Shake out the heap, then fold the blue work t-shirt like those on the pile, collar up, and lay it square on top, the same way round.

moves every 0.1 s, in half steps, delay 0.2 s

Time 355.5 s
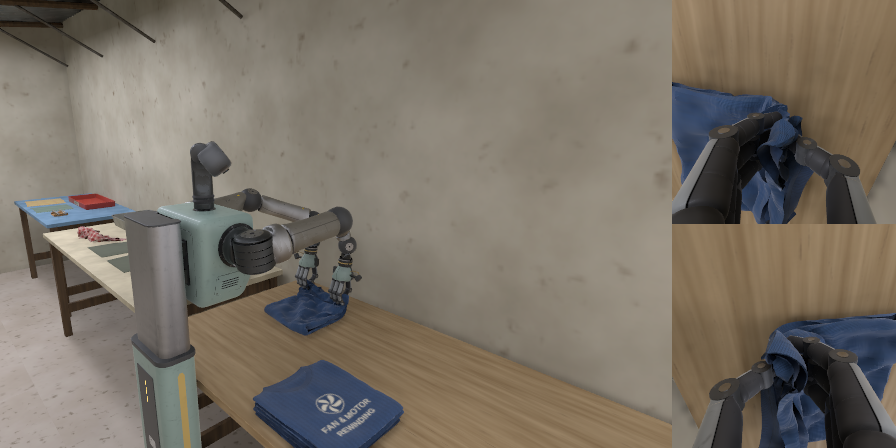C513 R510677657490599489431485429008t500491642i523511645m500516647r477510645e505578597 L470676697489599489570516570008t500510641i523489645m500484646r477487645e411578689

R489472486m500487496 L486474487e485470504
R491480491i500492497 L489482490e489486504
R495492496500500500500t500515493 L494492495e495494502
L497498496
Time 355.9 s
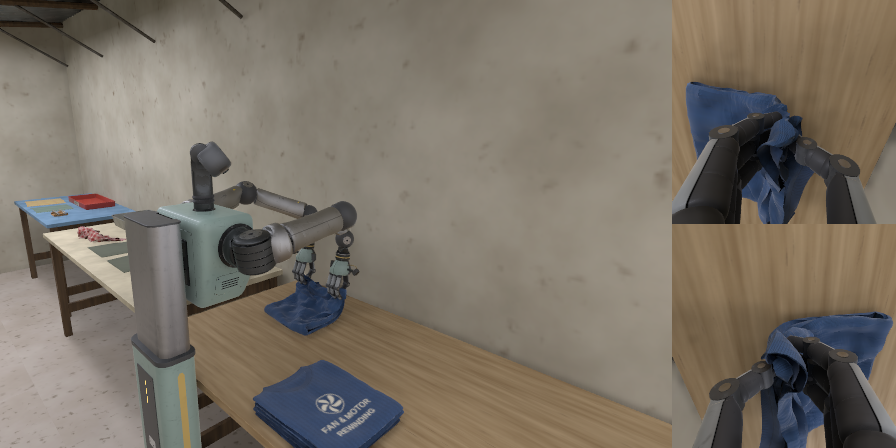C513 R507670655490599489431486430008t500490642i523511645m500516647r477509645e507574593 L468670695490599490570514570008t500510642i523489645m500484646r477487645e407572690

hold
Rm500486495r500493497
hold
hold
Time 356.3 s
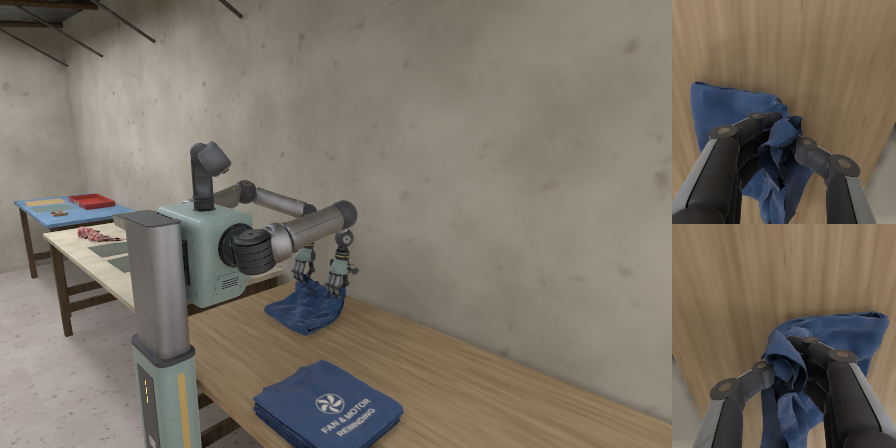C513 R507670655490599489431485430008t500490643i523510645m500516647r477509645e507574593 L467670694489599490570515570008t500510642i523489645m500484646r477487645e407571690

hold
R499500497501500498500
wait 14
R496492494 L495492496501500498500
R492480489503500499500e507474486 L491480491502500496500
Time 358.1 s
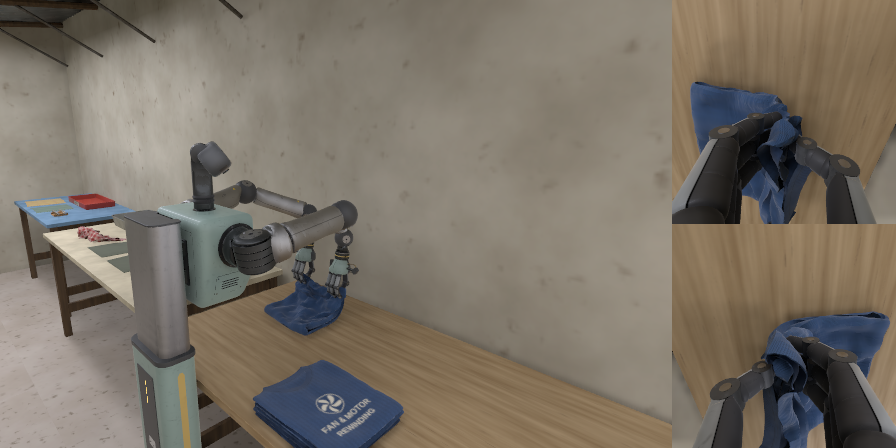C513 R507670655491599490430486429008t500490643i523510645m500516647r477509645e508573593 L467670694489599490570515570008t500510642i523489645m500484646r477487645e407571690

R485468484504500497500e509456476 L485468484504500495500
R481460480504500495500 L481460480504500495500e470466508
R480458477504500495500 L477460478504498495500e470456503
R479460475504500495500 L476460476504498495500
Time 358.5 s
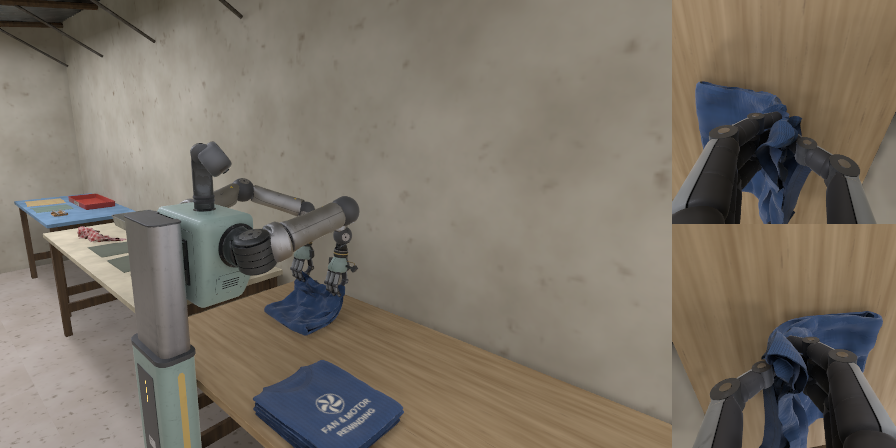C513 R505665653492599492430489429008t500490643i523510645m500516647r477509645e509566589 L466665692492599492570512570008t500510642i523489645m500484646r477488645e401567692

R479462475504500495500e510464469 L476462476504500497500t500487494
R477464474505500498500t500516492e505456471 L476464476504500497500
R475464473504500497500 L473466472504500495500i500507498
R474466470504500497500 L472466471
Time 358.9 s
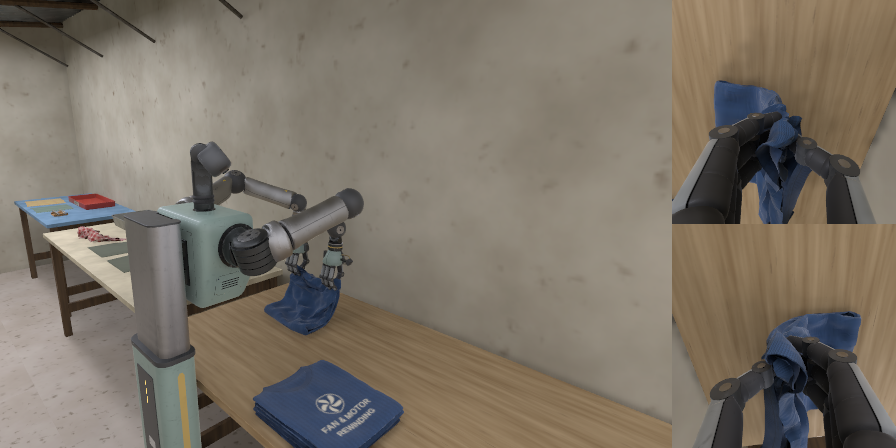C513 R501656648496600496430494429008t500490643i523510645m500516647r477509645e512558581 L461656688495600495570507571008t500510642i523489645m500484646r477488645e394559694

R472468469504500497500 L472468471504500497500e470470497
R472470469504500497500 L472470469504500497500e470460493
R471472469504500497500i500492497 L469470468t500486493e469468496
R471472469502500496500 L468472469501500498500e470478499
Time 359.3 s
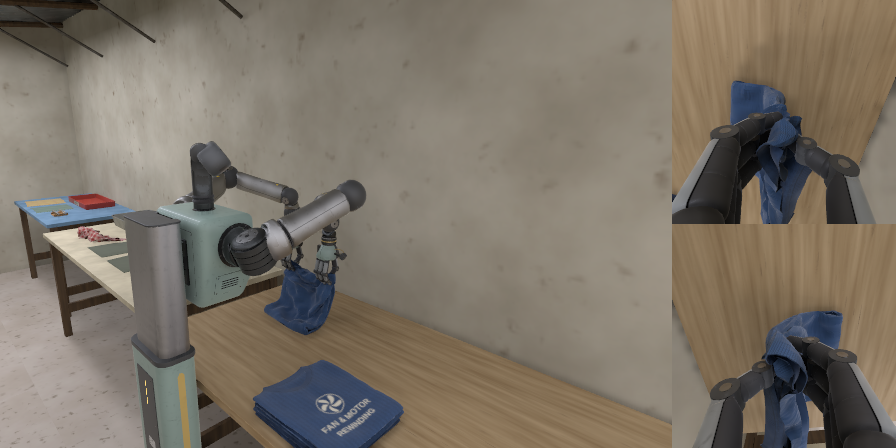C513 R495649643498600498430498429007t500490643i523510645m500516647r477509645e513553575 L455649682498600499570502571009t500510642i523490645m500484646r477488645e386553694

R475480473502500496500e498478481 L473480474501500498500
R481486480e495478487 L481488480503500499500r500508497
R491494487e497486492 L490494489
hold
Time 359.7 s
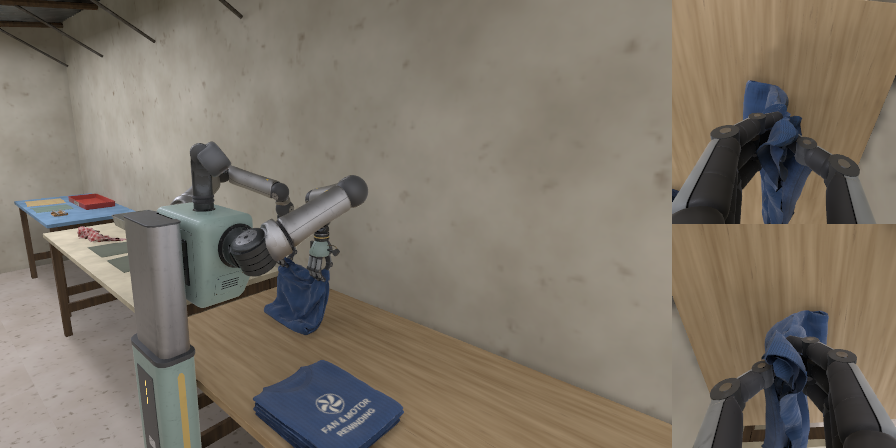C513 R489643637501600501430501429008t500490643i523510645m500516647r477509645e513548571 L450643677500600500570500571008t500510642i523490645m500484646r477488645e381549694

hold
hold
hold
hold
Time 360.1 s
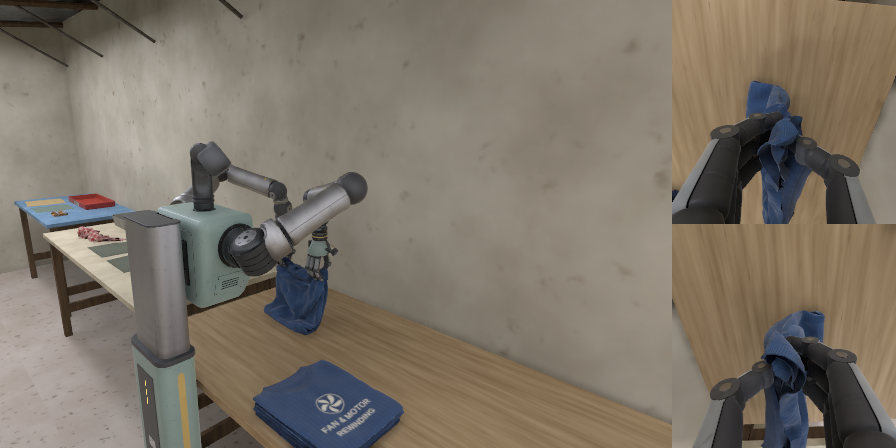C513 R489643636500600500430500429008t500490643i523510645m500516647r477509645e513547570 L449643676500600500570500571008t500510642i523490645m500484646r477488645e381549693

R498500499 L499500497
R498492499e500492500 L499494497e499492502
R498480499e500480500 L498482499e499480502
R499468497e500468500 L498468499e499468502
R499460497e500462500 L499458497e498460499
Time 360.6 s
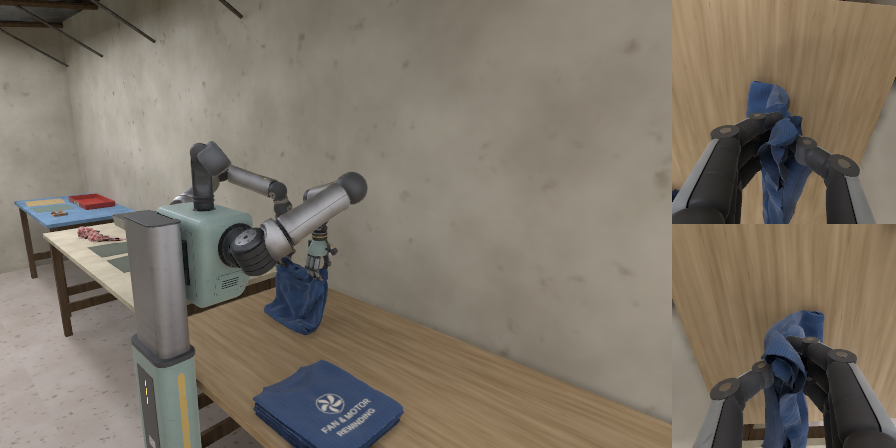C513 R489641636500600500430500429008t500490643i523510645m500516647r477509645e513545570 L449642676500600500570500571008t500510642i523490645m500484646r477488645e381547694

R499450497e499456497 L499448497e496454498
R499456497e499458497 L499456497e498458499
R498460499e500460500 L498460499e500460500
R498462499e500462500 L498462499e499462502
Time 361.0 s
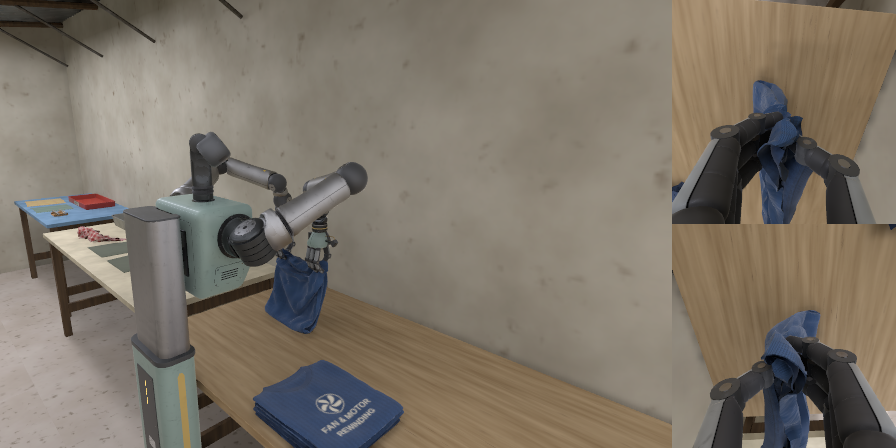C513 R489632636500600500430500429008t500490643i523510645m500516647r477509645e513536570 L449632676500600500570500571008t500510642i523490645m500484646r477488645e380538693

R498464499e500462500 L498464499e499464502
R499462497e500462500 L499462497e500462500
R499462497e500462500 L499464497e500462500
R499464497e502464501 L499464497e500464500
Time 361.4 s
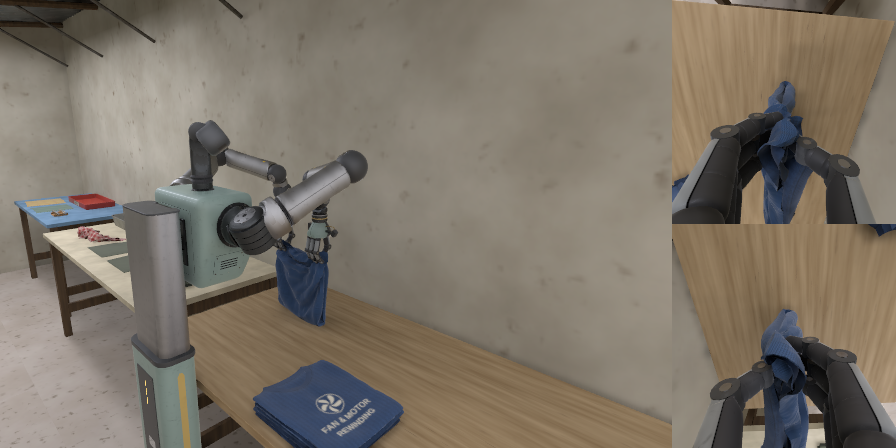C513 R489623636500600500430500429008t500490643i523510645m500516647r477509645e513528570 L449623676500600500570500571008t500510642i523490645m500484646r477488645e380529693

R499464497e502464501 L498464499e499462502
R499462497e502460501 L498460499e499460502
R499458497e500458500 L499458497e500458500
R499460497e500460500 L499460497e500460500
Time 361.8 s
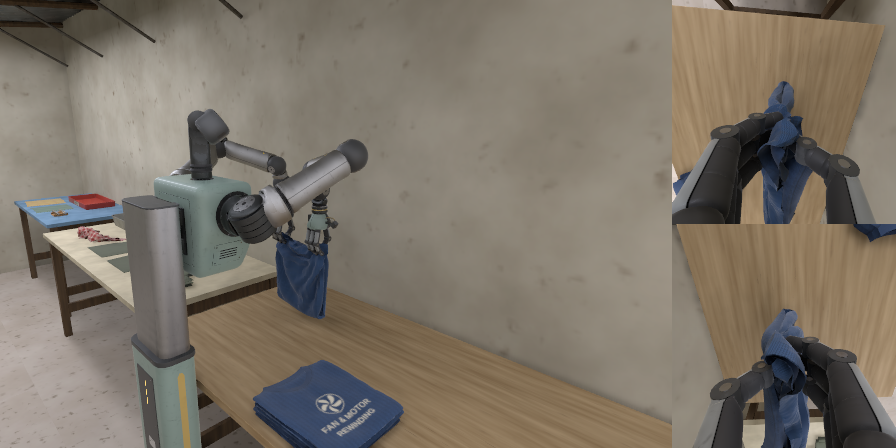C513 R489615636500600500430500429008t500490643i523510645m500516647r477509645e513520570 L449615676500600500570500571008t500510642i523490645m500484646r477488645e380521693

R498464499e500462500 L499464497e500462500
R498464499e500462500 L498464499e500462500
R498464499e500462500 L498464499e500462500
R499468497e502464501 L499468497e501464503
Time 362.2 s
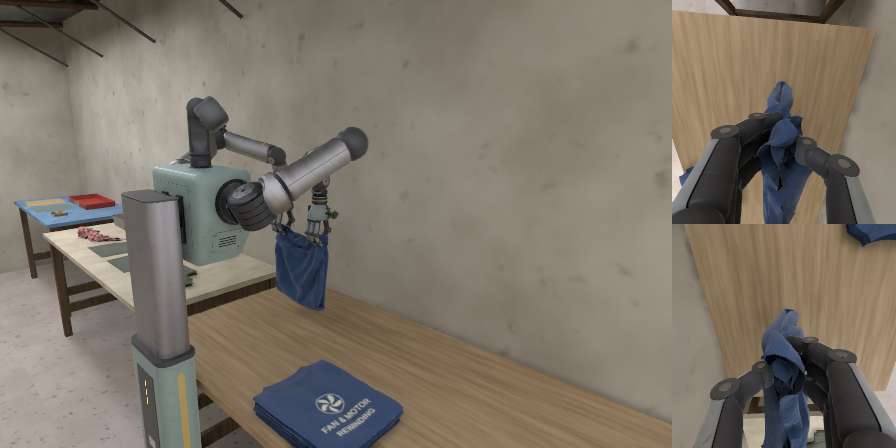C513 R489606636500600500430500429008t500490643i523510645m500516647r477509645e513511570 L449606676500600500570500571008t500510642i523490645m500484646r477488645e380512693

R499478497e503470504 L499478497e503470504
R499490497 L497492496
hold
hold
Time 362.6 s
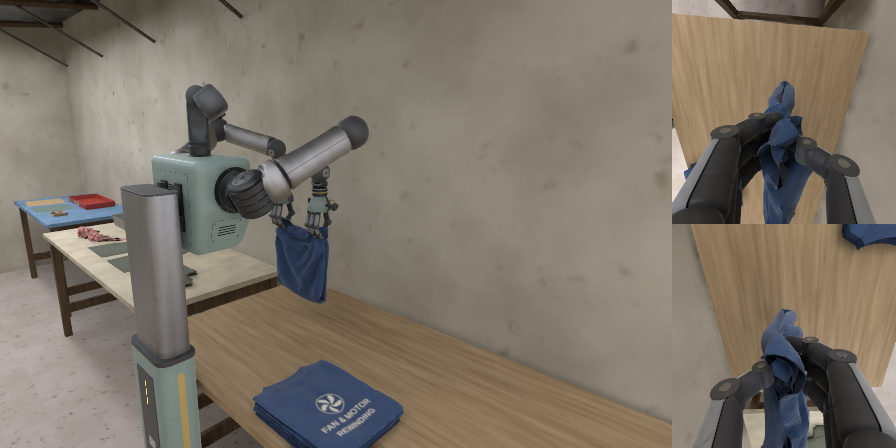C513 R489600636500600500430500429008t500490643i523510645m500516647r477509645e513505570 L449600676500600500570500571008t500510642i523490645m500484646r477488645e381506694

hold
hold
hold
hold
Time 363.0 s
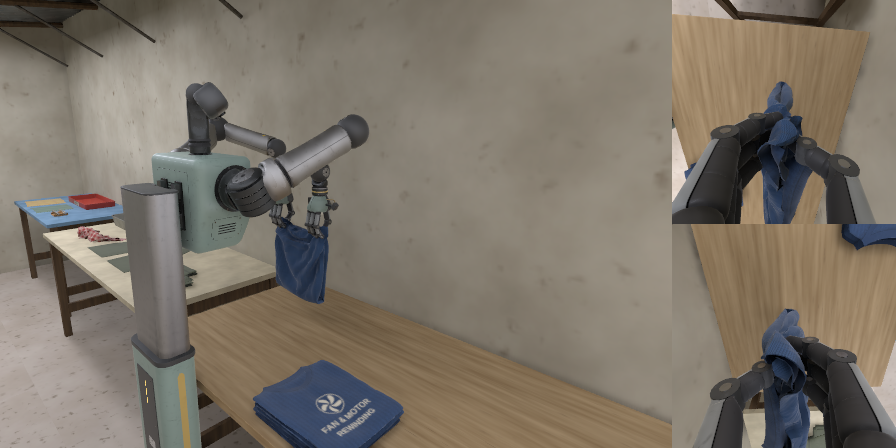C513 R489600636500600500430500429008t500490643i523510645m500516647r477509645e513505570 L449601676500600500570500571008t500510642i523490645m500484646r477488645e381507694

hold
hold
hold
hold
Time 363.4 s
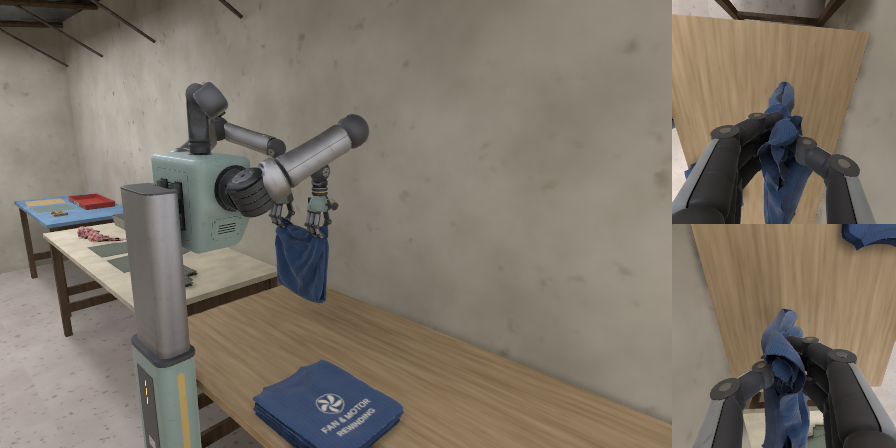C513 R489600636500600500430500429008t500490643i523510645m500516647r477509645e513505570 L449601676500600500570500571008t500510642i523490645m500484646r477488645e381507694

hold
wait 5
B498499500
B490496500
L499498497 B477491500
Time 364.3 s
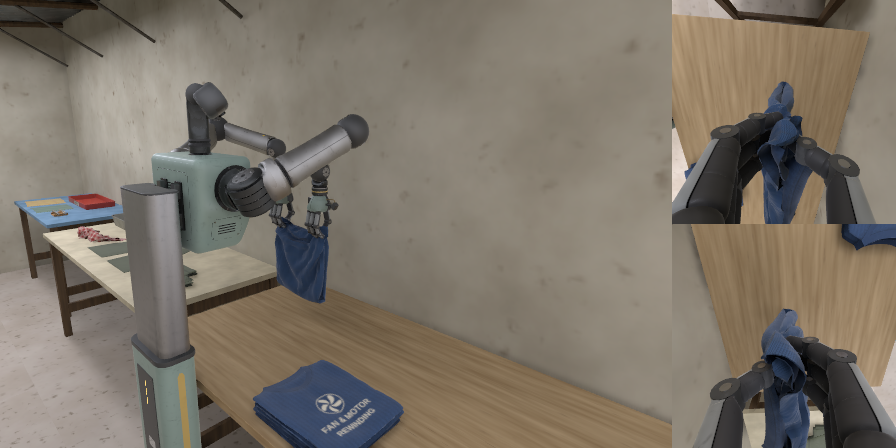C513 R489600636500600500430500429008t500490643i523510645m500516647r477509645e513505570 L449601676500600500570500571008t500510642i523490645m500484646r477488645e381507693

B463485500
B453480500
B448478501
B449479501
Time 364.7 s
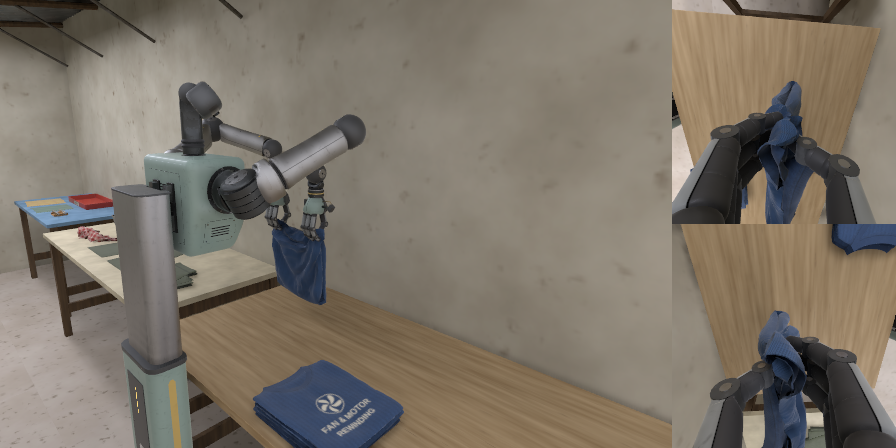C513 R483600622500600500430500429008t500490643i523510645m500516647r477509645e507505556 L443600662500600500570500571008t500510642i523490645m500484646r477488645e375506679

B454481500
R501506507 B463485500
B475490500
hold
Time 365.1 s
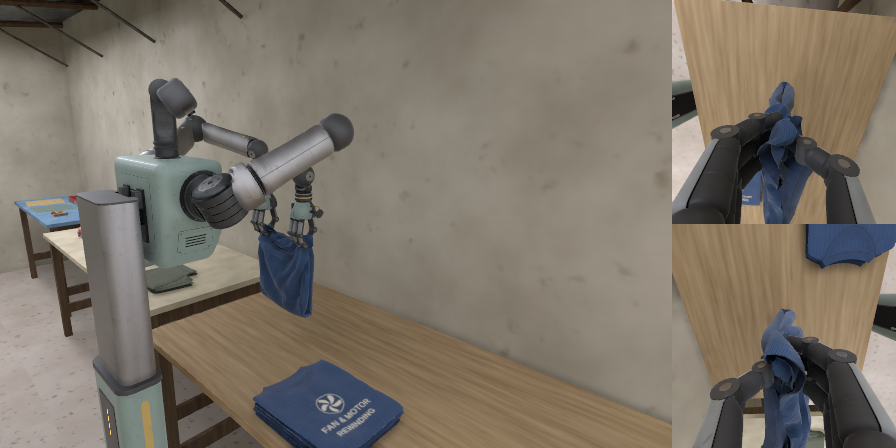C513 R474600601500600500430501429008t500490643i523510645m500516647r477509645e499505536 L435600641500600501570500571008t500510642i523490645m500484646r477488645e367507659

B498499495
B501499486
B499498475
L498498490 B497497466
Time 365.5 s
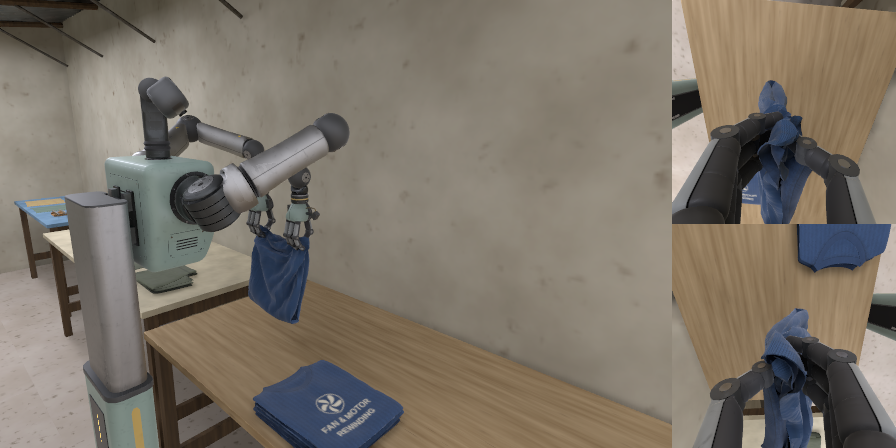C513 R475601598500600500429500430008t500490643i523510645m500516647r477509645e498505531 L436601639500600500572500570008t500510642i523490645m500484646r477488645e368507656

B495495456
B495494448
Lm500512496 B495495441
B494495434
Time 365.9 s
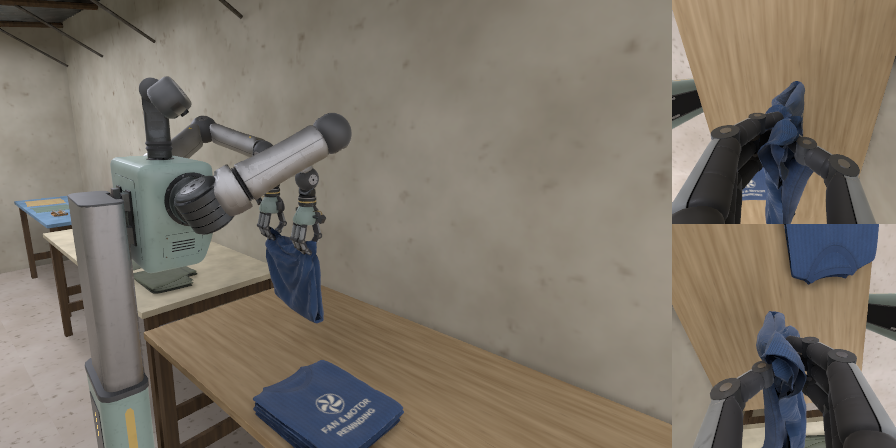C513 R483600581501600500420501440007t500490643i523510645m500516647r477508645e498505513 L449600626500600500580499560008t500510642i523490645m500484646r477488645e384506654

B494494428
B493493424
B493493422
Lm500512496 B493493419
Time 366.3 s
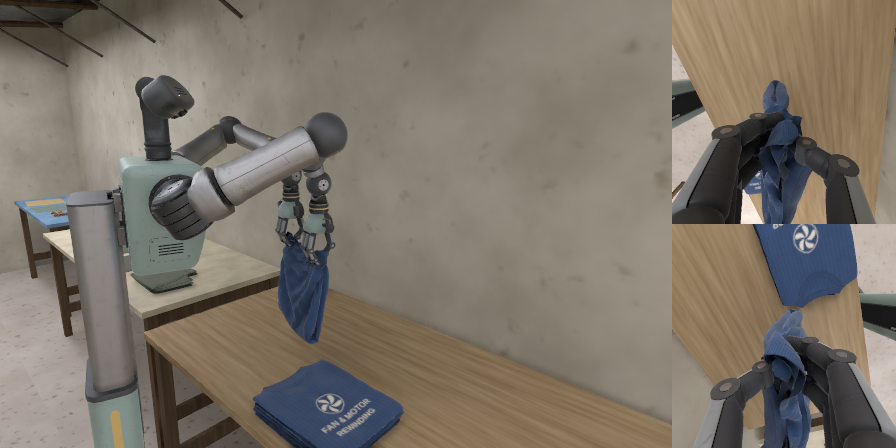C513 R492600555500600500409500458007t500491643i523509645m500516647r477507644e492505484 L468601606500600500591500542008t500510642i523491645m500484646r477488645e411507646

Li500505498 B493493419
B493493421
B494494424
Rm500486495 Lt500486494 B494494427
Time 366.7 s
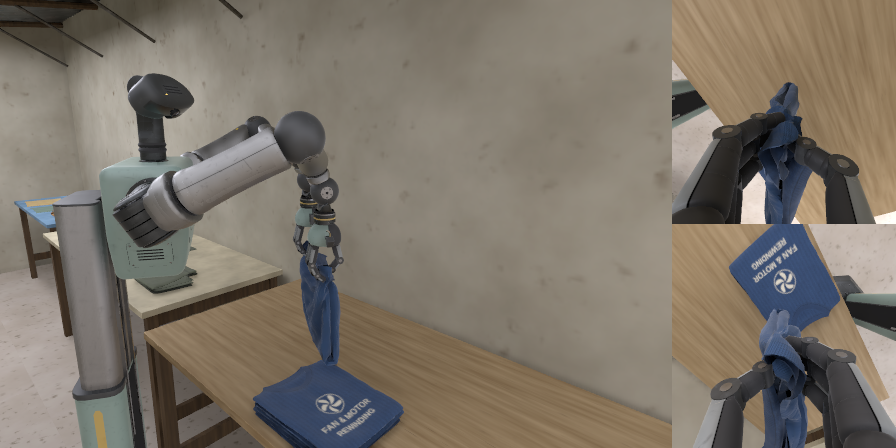C513 R495600521500600500402500481007t500491643i523509645m500516647r477507644e478505453 L484600576500600500598500519008t500509642i523492644m500484646r477489645e438506629

Lr500507498 B494494431
B494495439
Lt500486493i500504498m500513496r500508497 B495495445
L496500503498500499500m500514496 B496496453
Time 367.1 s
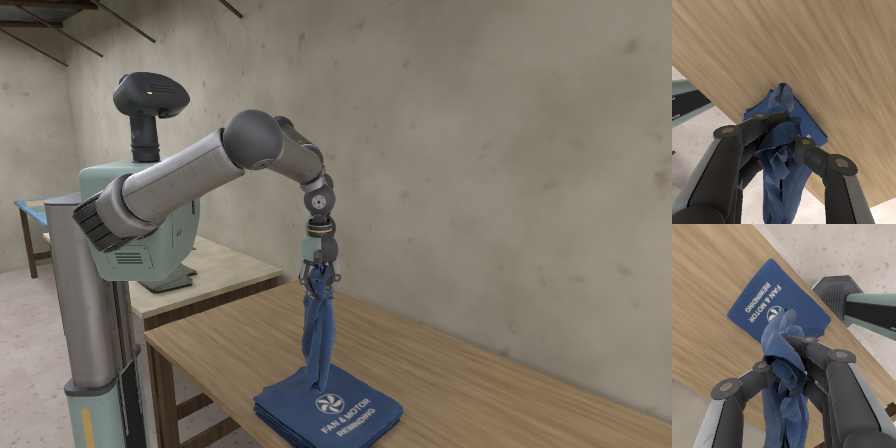C513 R491600492500600500400500501007t500491643i523509645m500516647r477506644e460505430 L492600549500600500600500498007t500508642i523493644m500483647r477489645e458507610

Lr500508497 B497496461
Lt500486493i500504499 B498498471
Lm500514495r500508497 B499498481
Lr500508497 B499499491
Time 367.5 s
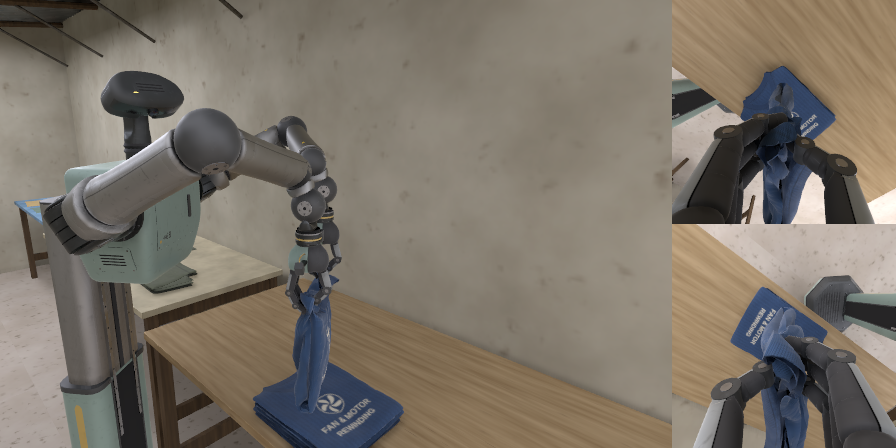C513 R486600477500600500401500514006t500491643i523509645m500516647r477506644e448505418 L494600532500600500599500486007t500508642i523495643m500484647r477490645e467507598

Lt500485493
Lm500515495
hold
Lt500485492i500504499r500509497
